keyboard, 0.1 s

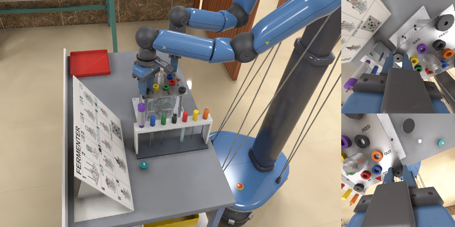R 65 760 1014, -1 100 0, 4 0 100, 27. L -40 757 852, 0 100 -1, 63 1 78, 27. Base. Camera 959, 5 72 70, 100 -7 0

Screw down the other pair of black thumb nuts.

R> e12 x27 L> a1 e12 x27
